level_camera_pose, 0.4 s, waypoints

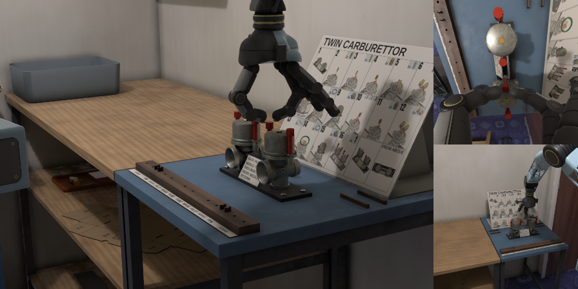R 95 295 1381, 0 100 0, 94 0 33, 12, tips 0 -19 158, 30 124 157, 0 17 160, -30 124 157. Base. Camera 1232, -1 24 97, 100 3 0
R524574595500600500594500533012t500500500i500500500m500500500r500500500 B500500500

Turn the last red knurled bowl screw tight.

R524575595500600501550500587013
